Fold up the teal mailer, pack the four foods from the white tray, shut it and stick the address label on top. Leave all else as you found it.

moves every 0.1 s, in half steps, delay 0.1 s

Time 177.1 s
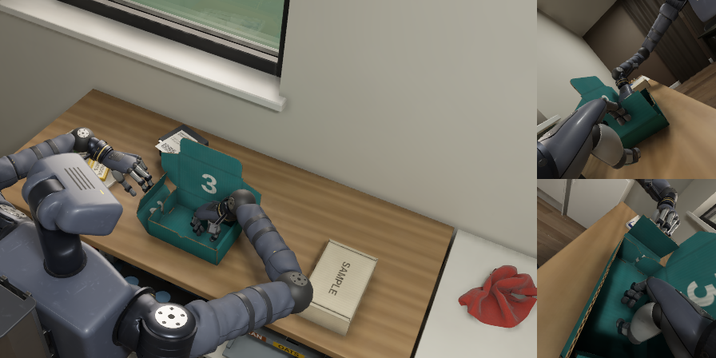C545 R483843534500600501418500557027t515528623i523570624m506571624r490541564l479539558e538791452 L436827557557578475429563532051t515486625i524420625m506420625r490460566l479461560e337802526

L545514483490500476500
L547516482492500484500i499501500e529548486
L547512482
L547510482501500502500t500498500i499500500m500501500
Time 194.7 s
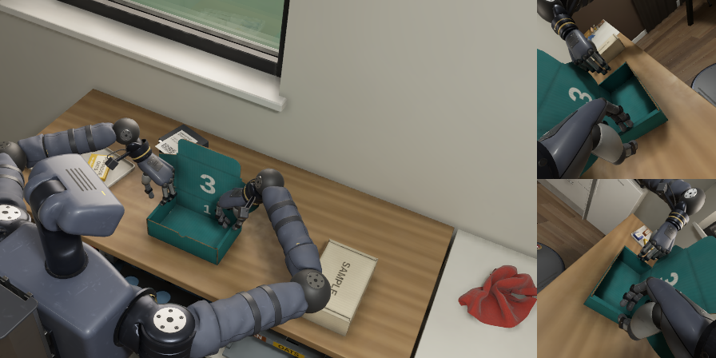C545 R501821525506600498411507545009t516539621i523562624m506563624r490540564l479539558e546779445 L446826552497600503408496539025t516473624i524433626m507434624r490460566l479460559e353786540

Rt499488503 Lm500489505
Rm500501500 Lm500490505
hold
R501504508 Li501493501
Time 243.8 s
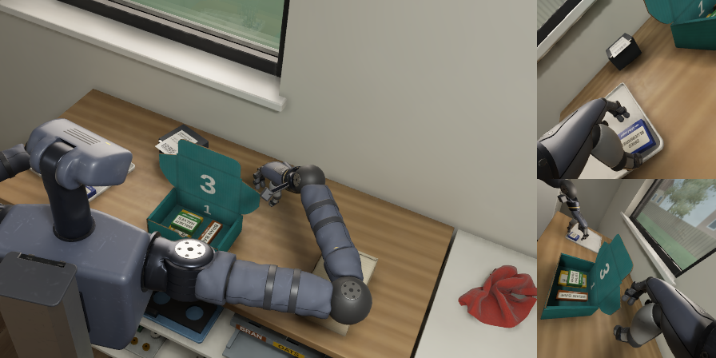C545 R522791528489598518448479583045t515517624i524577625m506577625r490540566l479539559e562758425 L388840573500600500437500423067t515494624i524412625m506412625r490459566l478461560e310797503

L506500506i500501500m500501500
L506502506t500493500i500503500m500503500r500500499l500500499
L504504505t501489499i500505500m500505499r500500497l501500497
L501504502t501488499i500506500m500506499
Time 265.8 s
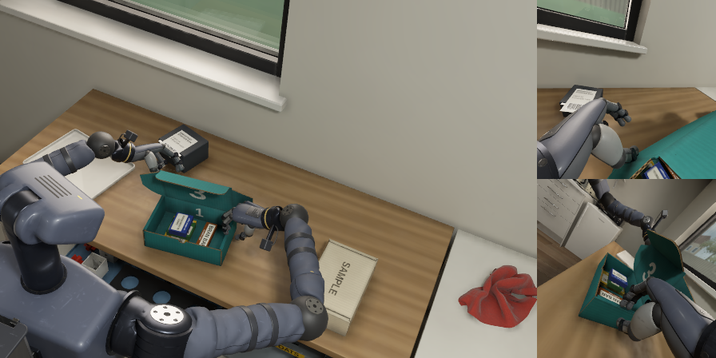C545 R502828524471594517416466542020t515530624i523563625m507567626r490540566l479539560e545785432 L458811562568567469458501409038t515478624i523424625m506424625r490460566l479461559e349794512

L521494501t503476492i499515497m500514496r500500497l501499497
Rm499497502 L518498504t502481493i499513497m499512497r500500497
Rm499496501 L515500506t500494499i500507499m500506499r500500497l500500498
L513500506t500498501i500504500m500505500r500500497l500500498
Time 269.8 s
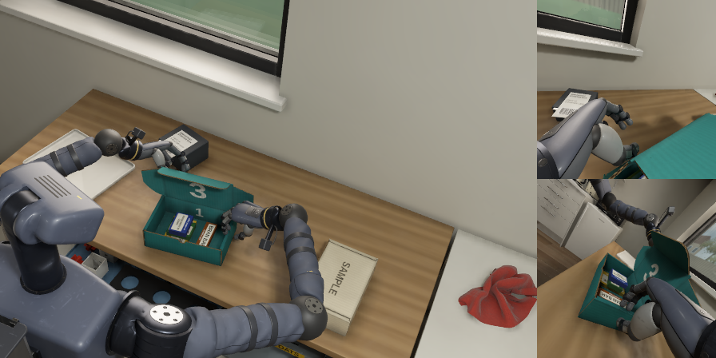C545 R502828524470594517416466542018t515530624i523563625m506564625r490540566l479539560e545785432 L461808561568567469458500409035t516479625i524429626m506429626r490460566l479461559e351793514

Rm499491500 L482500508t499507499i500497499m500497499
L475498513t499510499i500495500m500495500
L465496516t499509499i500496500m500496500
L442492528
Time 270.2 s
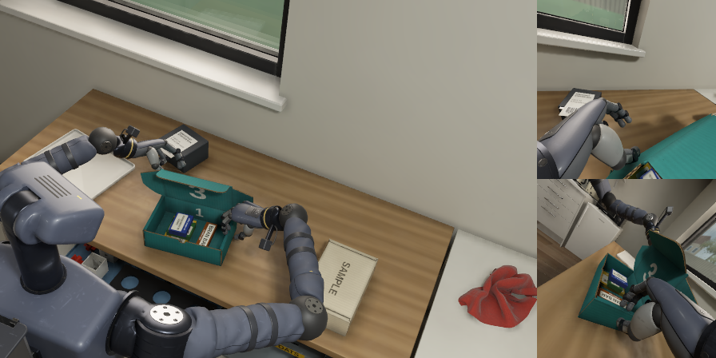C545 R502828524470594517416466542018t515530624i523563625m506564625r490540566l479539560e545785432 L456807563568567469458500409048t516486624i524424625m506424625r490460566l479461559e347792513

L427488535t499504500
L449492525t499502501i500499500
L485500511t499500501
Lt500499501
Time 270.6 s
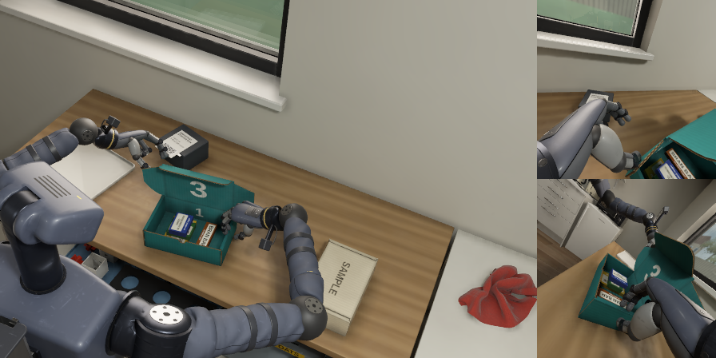C545 R501828524471594517416466542018t515530624i523563625m506563625r490540566l479539560e545785432 L444804567568567469458501409054t514491624i524422625m506421625r490460566l479461559e340791511

Lt500498500
Rm500492500 Lt500497500
Lt500497500
L504504505t500497500
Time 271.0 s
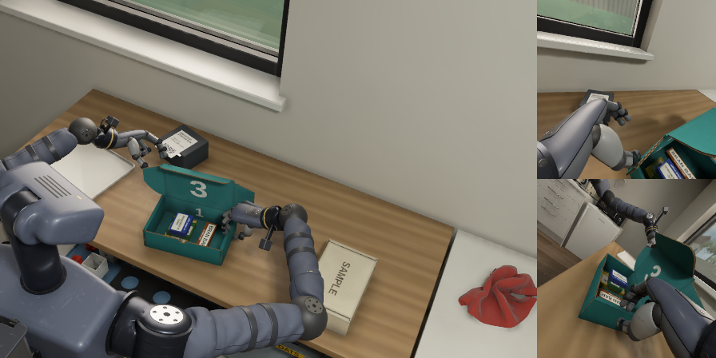C545 R502828524470594517416466542018t515530624i523563625m506564626r490540566l479539560e545785432 L444805567568567469458500409052t514488624i524421625m506421625r490460566l479461559e341791511

hold
Rm500493499
R507528496 L502504506498498501500t501499500
R506508498 L501506508498492501500
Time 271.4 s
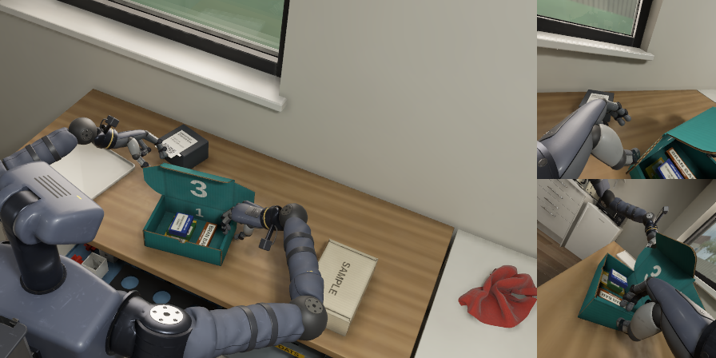C545 R502828524471594517416466542018t515530624i523563625m506564626r490540566l479539560e545785432 L444805568568567469459500409049t515486624i524421625m506421625r490460566l479461559e340791511

R499488498 L497506509500486500500
R491468497494504496500 L494506506500482500500t500499500i500501500
R469450489491518497500m500498499 L493504504500482500500t500497500m500501500
R441446480482538496500m500505500 L493504504500486500500t500492500i499504500m500503500r500499498l500500499
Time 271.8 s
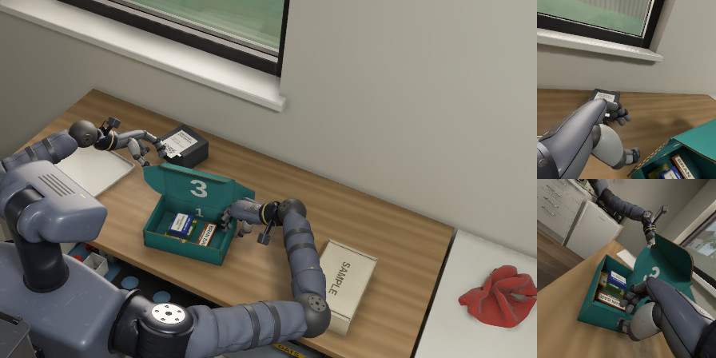C545 R499822523474596513417471548015t515530624i523563625m506557625r490540566l479539560e547781431 L444806570571567477470500405048t515484624i524422625m506422625r490460566l479461559e338791510

R426454474477552495500m500506500e523436480 L493506504500490500500t500500501i500500501m500501500r499500500l500500501
R428470479477554499500e516434492 L497510505500494500500t500502500i500499500m500499500r500500501l500500501
R436482483478554503500 L499510504r500500501e498498501
R440492490478554505500 L501514504500498500500
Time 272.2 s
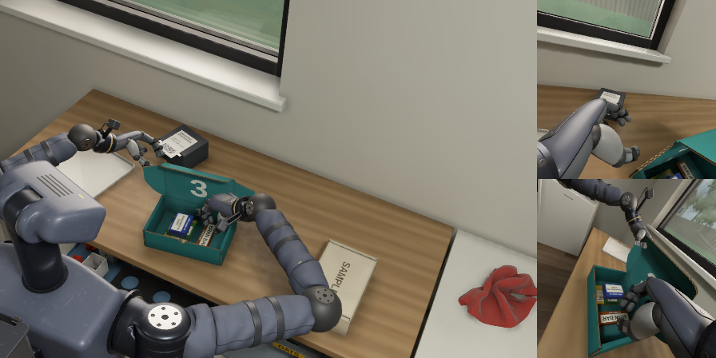C545 R485815519479598506441483579018t515530624i523563625m506563625r490540566l479539560e550769429 L443807571572567481474500403046t515484624i524422625m506422625r490460566l479461560e337791510

R439498495478554505500e487494532 L501516504t500501500
R436504498479556507500e478516543 L503522503
R431508502480560509500t500501500i500501500 L503524503
R430510506483560512500t501503499i501500500 L501528504
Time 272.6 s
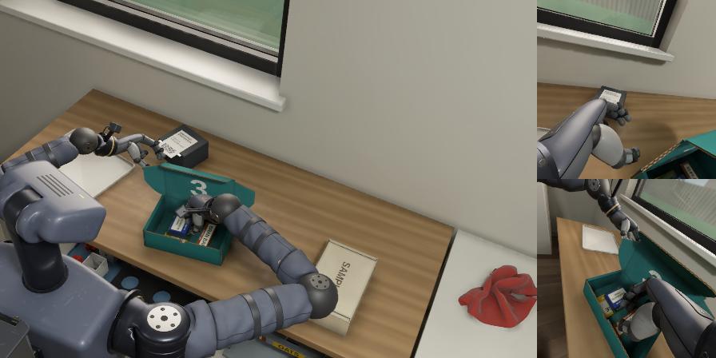C545 R471815518476597500478494597018t515530624i523563625m506563625r490540566l479539560e546770437 L443811572572567481475500403048t515485624i524422625m506422625r490460566l479461560e338792510

R429510509487558513500t501508498i500498499m500497499r500500498l500500498 L499528503
R428520511494554513500t500502500i500500501m500499500r500500499l501500500 L501524502
R427536514500550513500t501506498i499498499m500497499r500500498l500500499 L502520499
R445534512501536508500t501511496i499494498m500495498r500500497l500500497 L500514500
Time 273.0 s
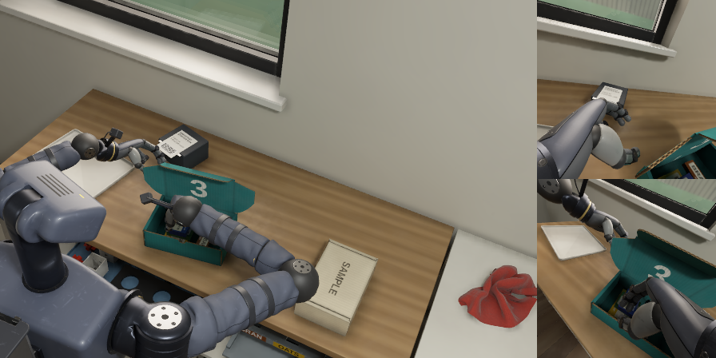C545 R455820520468595506518500598011t515535623i523563625m506561624r490540565l479539559e536777450 L443816572572567481475500403048t515485624i524422625m506422625r490460566l479461560e339795509

R475518506t500495501i500500501m500502501r500500501l500500501
R496504501501504502500t499491503i501503502
Rm500504502l500500502
Rr500500501 L502500499
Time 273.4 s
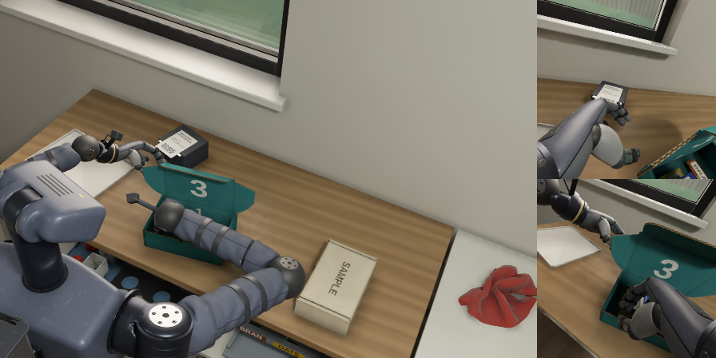C545 R452822521467594509525500597016t515532624i524563626m506563625r490540565l479539559e533780453 L443817572572567481475500403048t515485624i524422625m506422625r490460566l479461560e339795509

hold
hold
L497498497
L498496494
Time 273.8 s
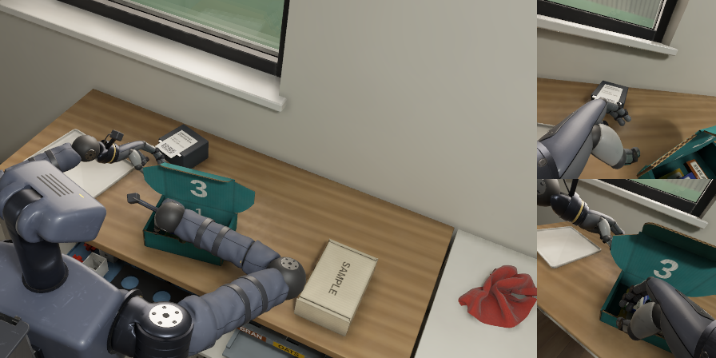C545 R452822521467594509525500597017t515531625i524563626m506563625r490540566l478539559e533780453 L443817572572567481475500403048t515485624i524422625m506422625r490460566l479461560e338795509

hold
hold
hold
R502526499
R501548497e498520494
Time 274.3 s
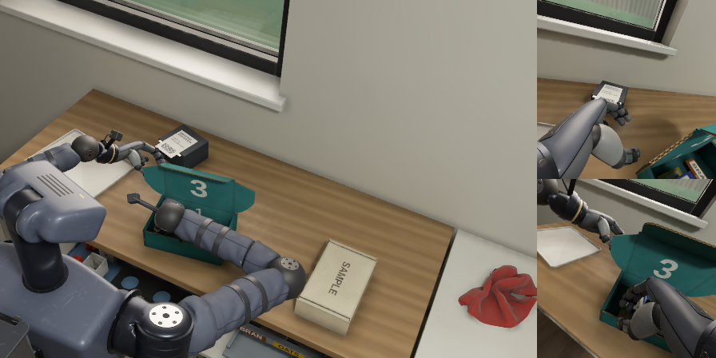C545 R452822521467594509525500597017t515531625i524563626m506563625r490540566l478539559e533781453 L443817572572567481475500403048t515485624i524422625m506422625r490460566l479461560e338795508

R501556497 L500500500
R500546500
R500528500
hold
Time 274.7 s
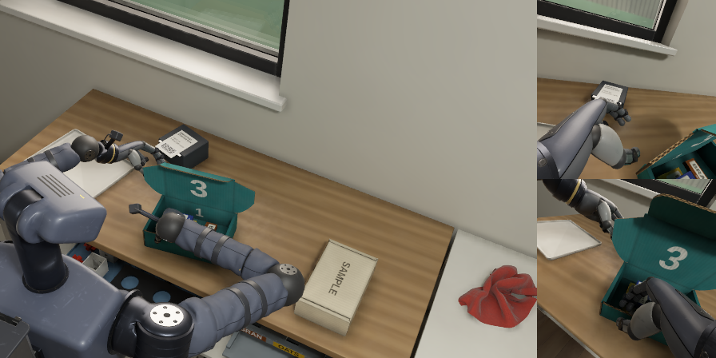C545 R452833521467594509525500597017t515531625i524563626m506563625r490540566l478539559e532786451 L443817572572567481475500403048t515485624i524422625m506422625r490460566l479461560e338795508

hold
Rt500505500i500495500m500496500
Rt500506500i500494500m500495500
Rt500506500i500493500m500495500
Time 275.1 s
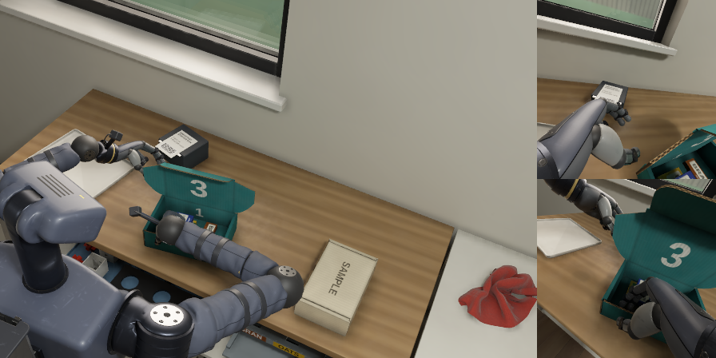C545 R452833521467594509525500597010t515534625i524559626m506560625r490540566l478539559e532786451 L443817572572567481475500403048t515485624i524422625m506422625r490460566l479461560e338795508

Rt500505500i500493500m500495500
Rt500505500i500493500m500495500
Rt500500499m500494500
Rt500506498i499495498m500498499
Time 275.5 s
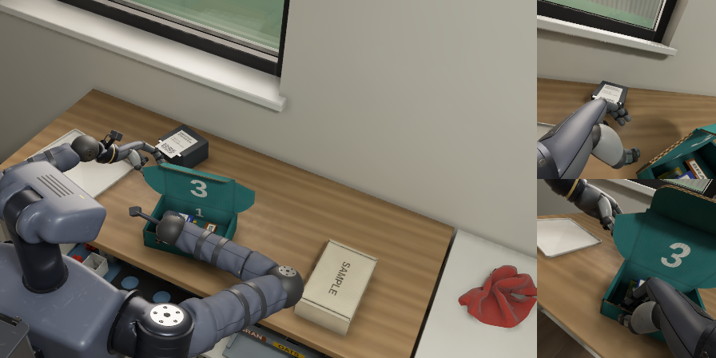C545 R452833521467594509525500597001t515538625i525553627m506554626r490540566l478539559e532786451 L443817572572567481475500403048t515485624i524422625m506422625r490460566l479461560e338795508

R500506500t502519492i497490495m499493495r500501498l501500498
R499510498t504531485i496486493m499489492r500500497
R500514500t505534483i495484492m499488493r500500497l501501497
R500516500t504532484r500500497
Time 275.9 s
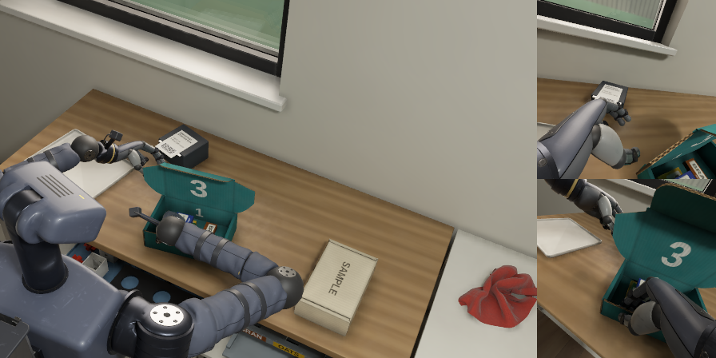C545 R452834521467594509525499597000t516540624i526551625m507552624r490540563l479539557e532787451 L443817571572567481475500403048t515485624i524422625m506422625r490460566l479461560e338795508

R500516500r500500497l501500498
Rr500500497l500500498
Rr500500497l500500498
hold
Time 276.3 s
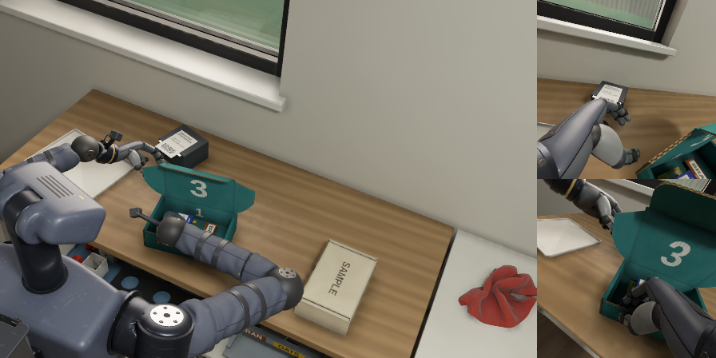C545 R453834521466594510525499597000t516539624i527551625m507551623r490540560l479540554e532787451 L443817571572567481475500403048t515485624i524422625m506422625r490460566l479461560e338795508

Rm498490495r500501497l500501498 L499502498
L494502481
L489504461
Ri492484492m501489494r499501499l500501499 L493502452
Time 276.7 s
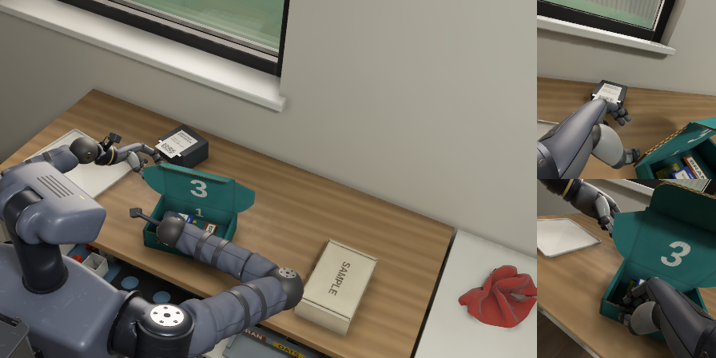C545 R453834521466594510525499597000t516539624i527551625m504551624r490541557l479541552e532787451 L442817567572567482475500403047t515484624i524422625m506422625r490460566l479461560e335795507

L502498449t500502500i500499500m500499500
L516492453
Rm499489494r500502499l500500499 L531486458t501506500i500499500m500499500
L539480466t502508500i500499500e518500509
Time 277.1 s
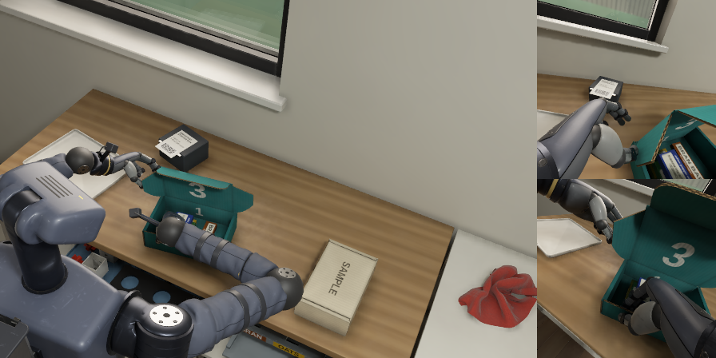C545 R452834521466594509525499597000t515540624i521551625m505552624r490542556l478542551e532787451 L444815557572567482475500403046t513482624i524421625m506421625r490460566l479461560e333797505

R501516502 L542478474
R500516500497500499500 L529486486t504507500
L513496496500500500500t504504501
hold
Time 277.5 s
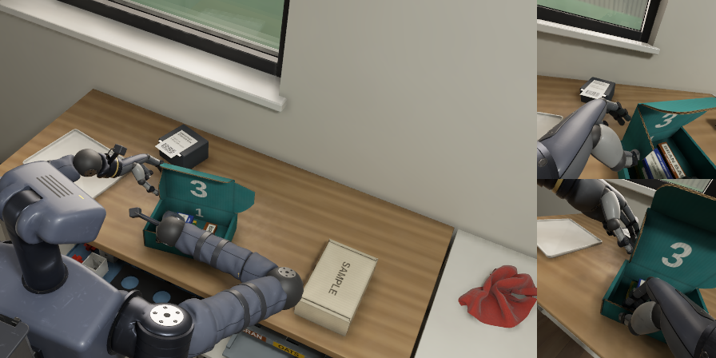C545 R452834521466594509525499597000t514540624i521552625m502552624r490543556l478542551e532787451 L449812553572567482475500403054t514489624i524421625m506421625r490460566l479461560e336797506

Lt503501501
L503500501t502496500i500503500m500503500
Rt503531484m503488493 L511496501t501495500
L518490498t500495500i500505500m500504500
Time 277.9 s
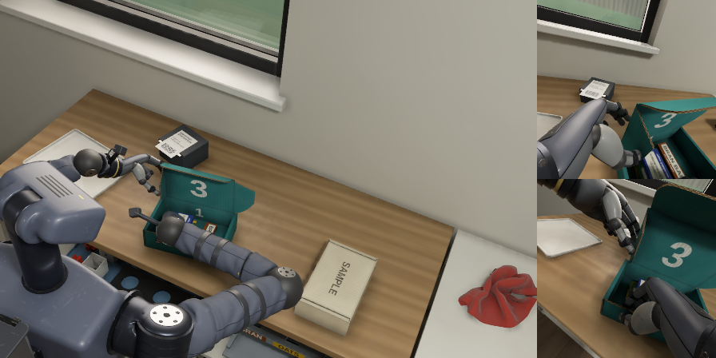C545 R452834521467594509525499597000t515540623i521552625m505552624r490543556l478542551e532787451 L450812553572567482475500403049t515487624i524423625m506423625r490460566l479461560e337797507

L525488498t500495500i500504500m500504500
Rm496490495 L527488499t501495500i500505500m500504500
L523490501t502495500i500504500m500504500
L516494503t502491500i500501500m500504500
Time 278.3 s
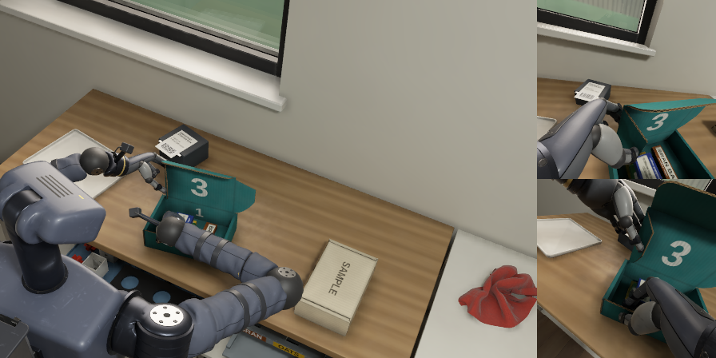C545 R452834521467594509525499597000t514541623i521552625m505553624r490543556l478542551e532787451 L455809552572567482475500403040t513483624i524428625m506427625r490460566l479461560e341797508

R502516499t503530485m500488494 L512496504t502500500i500499500m500504500
L512496504t503494499i500503499m500502499l500500499
L510498505t503482496i499510498m500508497r500500497l500500498
L510498505t505469491i498515497m500512496l501500497
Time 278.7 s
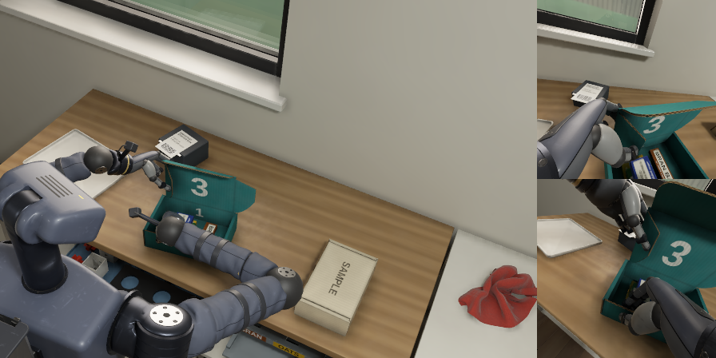C545 R452834521467594509525499597000t514541623i521552625m505553624r490543556l478542551e532787451 L457808553572567482475500403031t514477624i523431625m506431624r490460565l478461559e343797509

L511498507t504471490i498515496m500513495r500500497
L509496508t502479492i499515495m500515495r500500497l501499497
L506498506t500488496i499513496m500512496r500500497
Lt500488496m499511497r500500497l501500498
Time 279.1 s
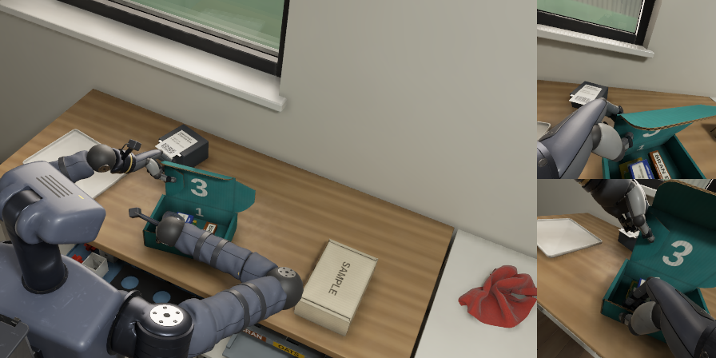C545 R452834521467594509525499597000t514540623i521552625m505552624r490543556l478542551e532787451 L458808554572567482475500403002t516459620i522442622m506442622r490460561l479460555e345797510

Lt500485494i499512496m499511496r500500497l500500498
Lt501483493i499513496m499512496l500500498
Rt502530485 Lt501481492r500499497l500500498
Lt501480492i498513496m499513495l500499498
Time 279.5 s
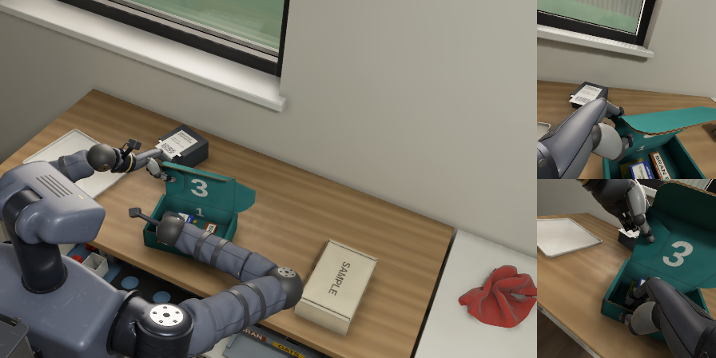C545 R452834521467594509525499597000t514541623i521552625m505552624r490543556l478542551e532787451 L458808554572567482475500403002t515461621i523444624m506444623r490459558l479460553e345797510

Lt501478491
Li497514495m500514494r499499499
hold
Lt501477490m500514493r500498499l500499499
Lt500479491i498512494m499512493
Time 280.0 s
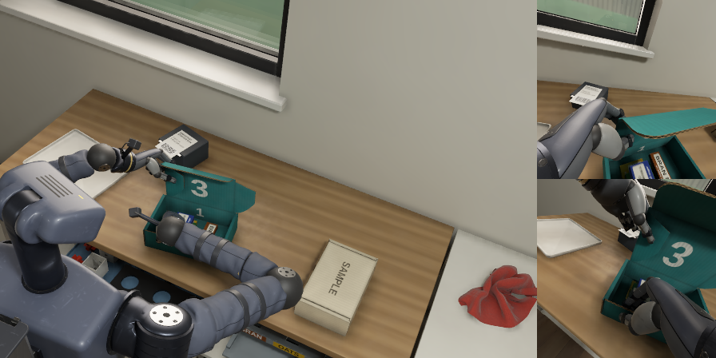C545 R452834521467594509525499597000t514541623i521552625m505552624r490543556l478542551e532787451 L458808554572567482475500403001t514461622i522445624m506445624r490457556l478458551e345797510

L502504499t499483493i499510495m499510494
Lt499488496i499507497m500507496
L499504498t500496499i500502499m500502499
Lt500501500i499499500m500499500
L497504499t500502499i500498500m500498500
Rt501530485 L495504497t500501500i499500500m499500500
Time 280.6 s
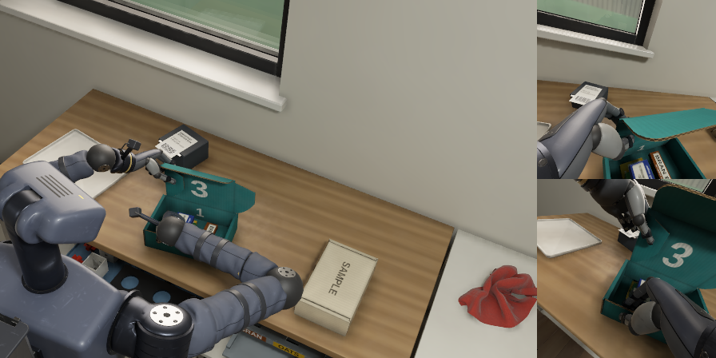C545 R452834521467594509525499597000t514541623i521552625m505553624r490543556l478542551e532787451 L458808554572567482475500403005t514463623i523443624m506442624r490457556l478458551e345797510

L493504498t500501500i500499500m500499500
L494504500t500504500i500495500m500495500r500501501l500501501
L491504499t500510501i500489500m500489500r500500503
L491502499t501508501i501492500m500493500r500501504l501502505
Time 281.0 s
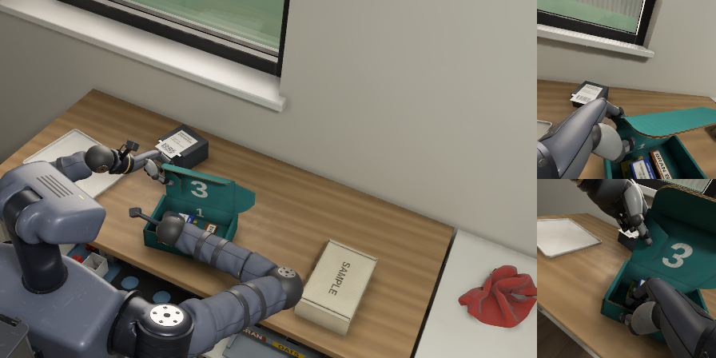C545 R452834521467594510525499597000t514541623i521552625m505553624r490543556l478542551e532787451 L457808553572567482475500403016t514468623i523438625m506437625r490458556l478459551e343797509

L489500499t501514501i501490500m500491500r500503505
L490500501i501495500m500496500r500502506
L486498502t501513500i500494500m500494500l500500502
L480498504t501510500r499499503l500500502
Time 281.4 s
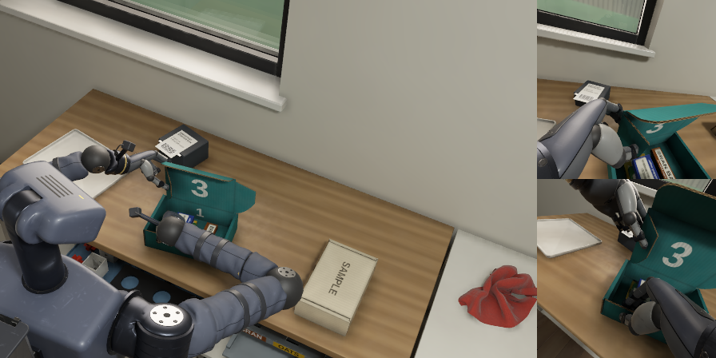C545 R452834521467594510525499597000t514541623i521552625m505553624r490543556l478542551e532787451 L454808553572567482475500403040t515483624i524427625m506427625r491460563l479461556e340797508

L472496505t501504500i500496500m500495500r500500502
Rt500529486 L460494507t500499500i500496500m500496500l500500502
L437488512t500496500r500500501
L420486518l500500502e432466480
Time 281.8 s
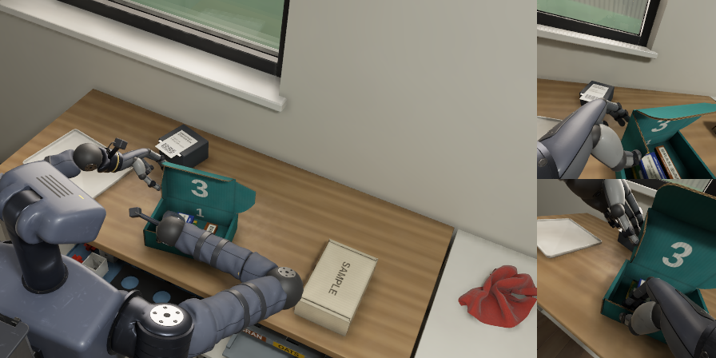C545 R452834521466594509525499597000t514541623i521552625m505553624r490543556l478542551e532787451 L447807554572567482475500403051t515488624i524422625m506422625r490460566l478461558e333794506

L443490512
L478496505
hold
hold
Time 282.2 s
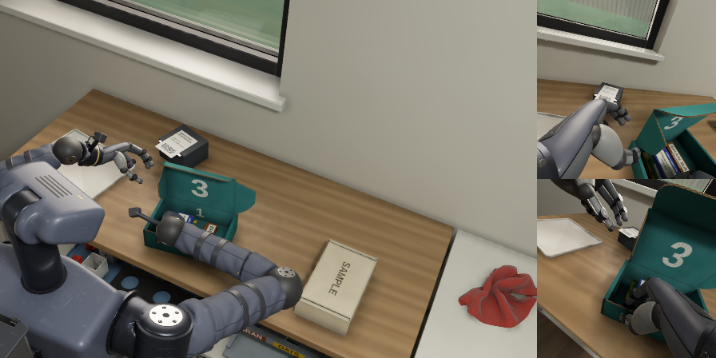C545 R452834521467594510525499597000t513541623i521552625m505553624r490543556l478542551e532787451 L437805556572567482475500403050t516486624i524421625m506421625r490460566l478461560e326791504

hold
hold
L501502504
hold
hold
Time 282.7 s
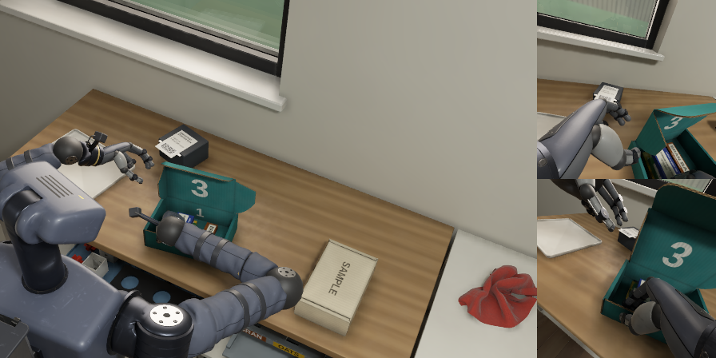C545 R452834521467594510525499597000t513541623i521552625m505553624r490543556l478542551e532787451 L437805556572567482475500403050t516486624i524421625m506421625r490460566l478461560e326791504

hold
R501506497
R502496499497502499500t499522490i499485493m500491495
R502496499t499508497i500495498m500497498
Rt500499500i499501500m500501500
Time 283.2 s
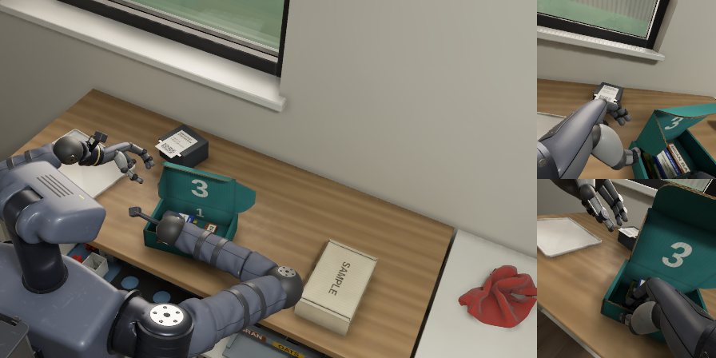C545 R452834521467594509526500597000t513540624i522552625m505553625r490543556l478542551e532786451 L437805556572567482475500403050t516486624i524421625m506421625r490460566l478461560e326791504

Rt500498500i499502500m500502500
Rt500497500i499503500m500503500
Rt500497500i499504500m500503500
Rt501493500i501508500m500506500r500498504l501499504
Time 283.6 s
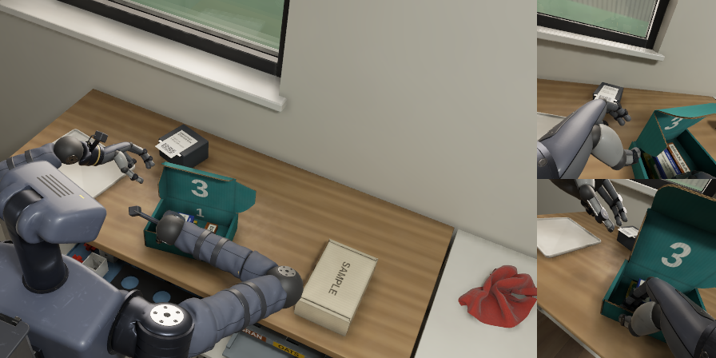C545 R452833521467594509526500597004t513537624i520556626m505556625r490543556l478542551e532786451 L437805556572567482475500403050t516486624i524421625m506421625r490460566l478461560e326791504

Rt501495500i502506500m501505500r500499503l500499503
Ri503504500m501504501r500498506l501498506
Rt501499501r500499504l500499503
R500496500m500501500r500500504l500500503 L497502499t499497500i500502500m500502500
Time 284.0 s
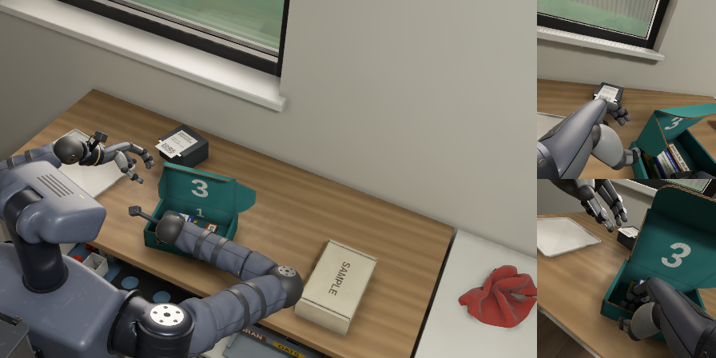C545 R452833521467594509526500597015t514532624i523562626m506562625r490541561l478539556e532786451 L437805556572567482475500403050t516486624i524421625m506421625r490460566l478461560e326791504

R500472500r500500502l500500502 L489502491501500504500t500492500i500504500m500504500r500500499l501500499
R502448499t501499500m500501500r500500502l501499502e506470506 L477504480503502508500t500497500i500503500m500503500r500501500l501500500
R509436495501500502500r500500502l501500501e515462499 L473506469503502509500t500495500i500503500m500503500r500500499
R523440488501500504500t500498500i500502500m500502500r500500502l501500501e526464483 L477508457502502512500t501486497i499507499m500507498r500500497l500500498
